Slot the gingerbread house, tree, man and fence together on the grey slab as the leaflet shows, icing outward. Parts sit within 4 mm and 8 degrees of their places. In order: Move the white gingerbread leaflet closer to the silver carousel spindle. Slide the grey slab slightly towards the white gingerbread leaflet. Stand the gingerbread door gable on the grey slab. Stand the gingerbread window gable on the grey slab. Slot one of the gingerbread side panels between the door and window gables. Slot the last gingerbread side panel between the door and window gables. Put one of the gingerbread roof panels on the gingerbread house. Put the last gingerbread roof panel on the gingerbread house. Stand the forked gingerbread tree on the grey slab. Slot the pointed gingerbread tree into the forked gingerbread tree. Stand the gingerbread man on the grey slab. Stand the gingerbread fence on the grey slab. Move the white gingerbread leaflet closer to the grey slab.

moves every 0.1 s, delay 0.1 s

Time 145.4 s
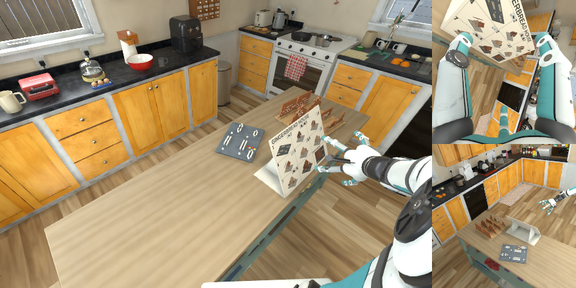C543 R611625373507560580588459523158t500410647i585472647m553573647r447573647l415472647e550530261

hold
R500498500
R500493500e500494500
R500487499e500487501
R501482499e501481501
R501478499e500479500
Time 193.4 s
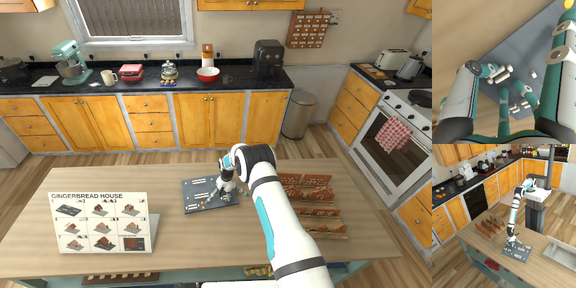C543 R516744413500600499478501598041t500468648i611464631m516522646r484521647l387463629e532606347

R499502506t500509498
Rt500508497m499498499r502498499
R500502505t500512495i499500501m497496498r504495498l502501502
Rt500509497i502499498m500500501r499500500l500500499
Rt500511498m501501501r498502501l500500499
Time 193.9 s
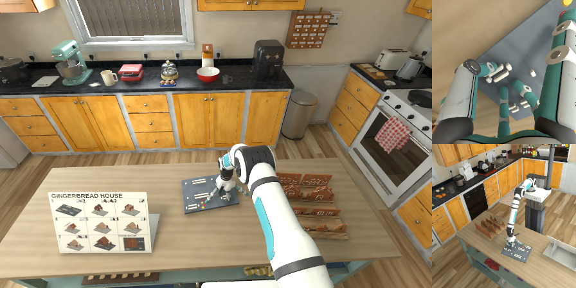C543 R516744414500600498478502597038t500466648i611464631m514519645r487519646l388464630e531607348

Rt500512497l499499499
Rt500514496
Rt500516495
R500501505t500517495
Rt500518494
R499500507t500519494
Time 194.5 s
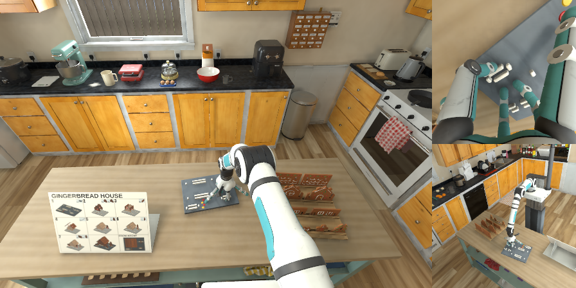C543 R516744414500600498478502597042t500466649i613463629m515521647r484522647l387463629e531607348

R499500508t500520493
R498499509
R498499508t500517493
R499499505t500512494
R499499505502500500500t500511494
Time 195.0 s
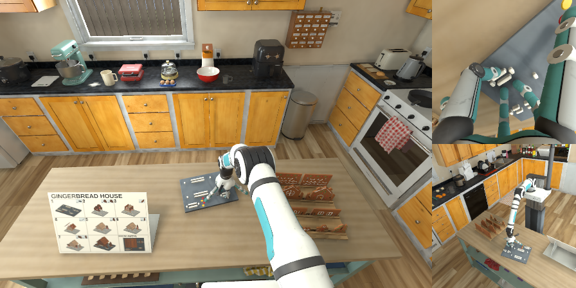C543 R515744416500600499478501597035t500477646i613463629m515521647r485522647l387463629e531608347

R499499506t500510494
R499499506t500510495
Rt500509495
hold
Rt500509496m500501500
Rt500508496r500501500
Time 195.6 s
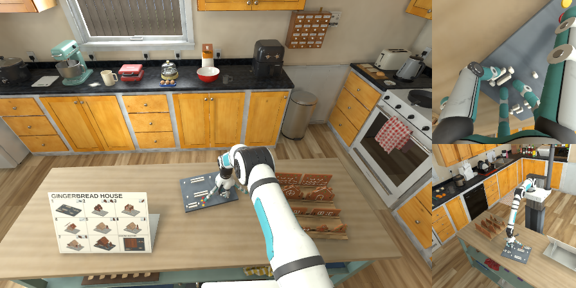C543 R515744417500600499478501597035t500476646i613463629m515521646r485521647l387463629e531609347

hold
R500499501
R500499499t500508497
R501499497t500507497
R502499495t500506498
R502499493t500504498r500499500
R502499492t500502499
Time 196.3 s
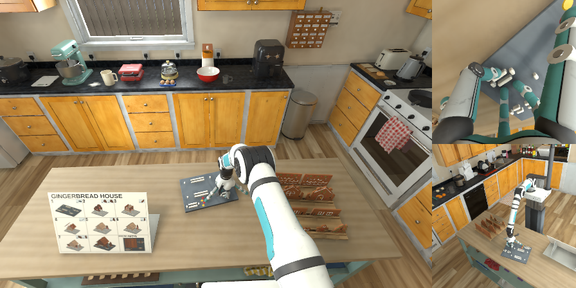C543 R516745415500600500478500597034t500479644i613463629m515522646r485522647l387463629e531607347

R502499493t500498501
R503499493t500494503
R503499493t500493503
R503500493m500499500r499497499
Rr499495499
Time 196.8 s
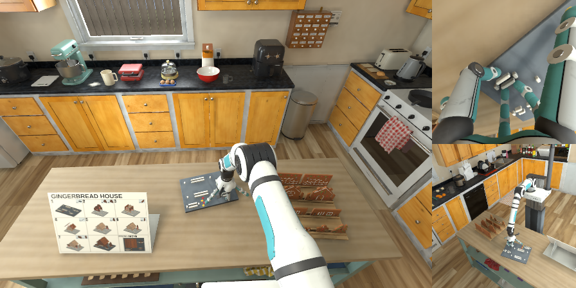C543 R516744412500600501478499597039t500476646i613463629m516524647r485525648l387463629e532604346

R502500494m500496499r499493498
R502500494m500495499r499492498
Rm500494499r499491498
Rm500493498r499489497
Rr499488497
Rm500492498r499487497
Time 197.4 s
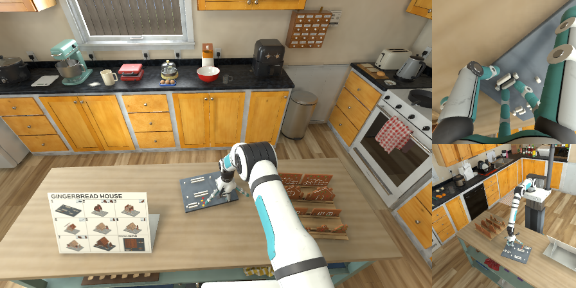C543 R516744411500600501478499597041t500474647i613463629m516524647r484526648l387463629e532603346

R503501494m500491498
Rm499492497r500487496
Rm499492497r499487496
R503501492r499487496
R503501491
R503501491
